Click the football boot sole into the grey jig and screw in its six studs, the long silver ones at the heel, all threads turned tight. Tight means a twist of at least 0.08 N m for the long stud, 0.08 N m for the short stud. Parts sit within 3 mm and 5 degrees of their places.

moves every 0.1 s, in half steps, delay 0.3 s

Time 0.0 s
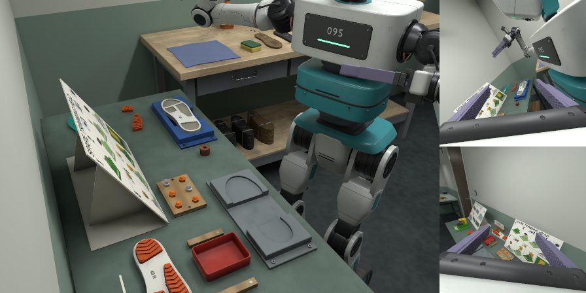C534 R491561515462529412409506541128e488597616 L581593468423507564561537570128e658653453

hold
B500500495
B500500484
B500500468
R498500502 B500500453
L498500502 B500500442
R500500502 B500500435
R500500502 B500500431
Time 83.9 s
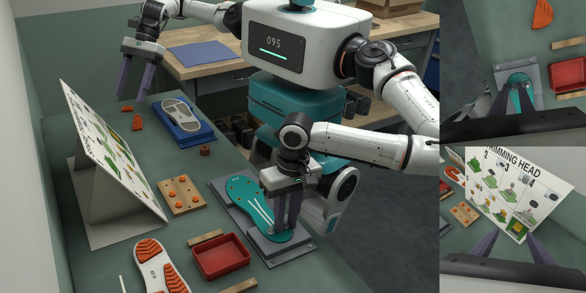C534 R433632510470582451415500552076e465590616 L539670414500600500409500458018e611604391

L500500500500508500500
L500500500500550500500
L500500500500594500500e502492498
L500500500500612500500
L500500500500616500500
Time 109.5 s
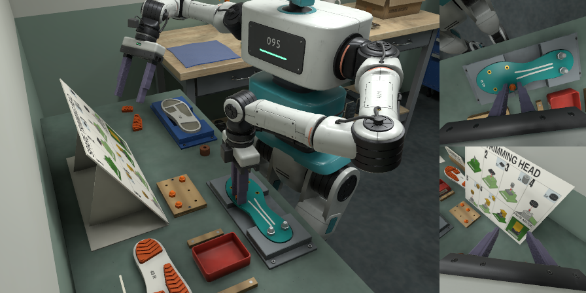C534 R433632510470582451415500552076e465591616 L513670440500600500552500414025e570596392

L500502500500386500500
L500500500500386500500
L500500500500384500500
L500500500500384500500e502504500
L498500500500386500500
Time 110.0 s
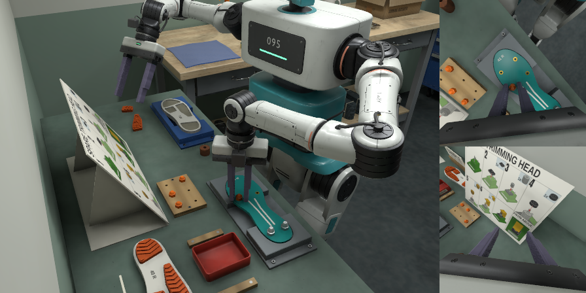C534 R433632510470582451415500552076e465591616 L513670440500600500600500506025e571600392

L498500500500386500500
L500500500500384500500
L502500500500384500500
L500500500500386500500
L500500500500386500500
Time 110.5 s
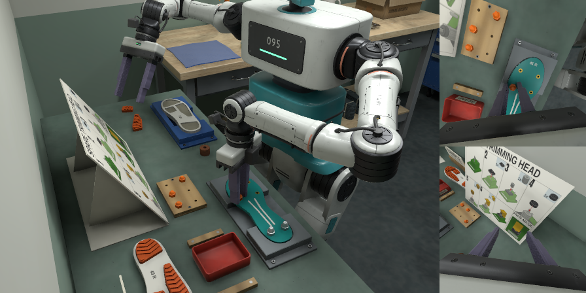C534 R433632510470582451415500552076e465591616 L513670440500600500550500587025e571601392

L500500500498384500500e498508502
L500500500498384500500
L500502500500386500500
L500500500500386500500
L500500500500384500500e500508502
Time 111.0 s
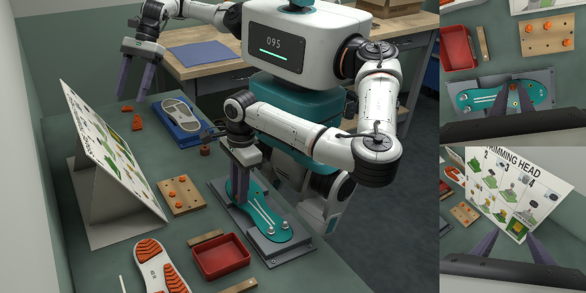C534 R433632510470582451415500552076e465591616 L513670440500600500437500578025e571605393

L500500500500392500475
L500500500500432500500
hold
hold
hold
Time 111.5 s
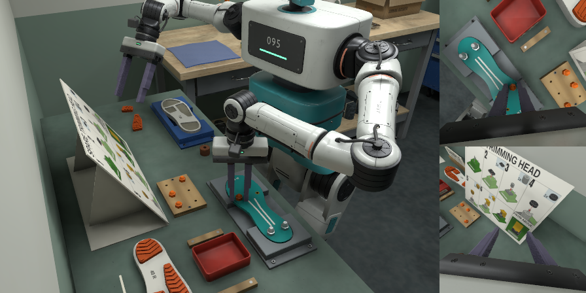C534 R433632510470582451415500552076e465590616 L513670440500600500400500495025e572608393

hold
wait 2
L500500500500548500500
L500500500500596500500
L500500500500614500500
L500500500500614500500
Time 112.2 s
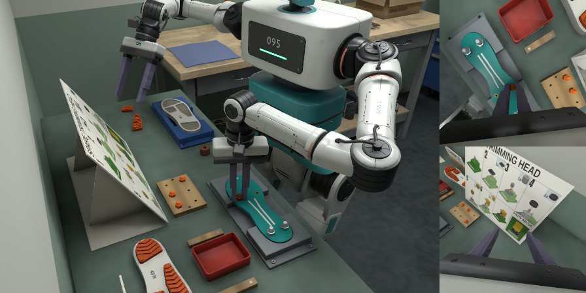C534 R433632510470582451415500552076e465591616 L513670440500600500400500499016e571608393

L500500500500614500500
L500500500500616500500
L500500500500616500500e499482496
L500500500500616500500
L500500500500616500500
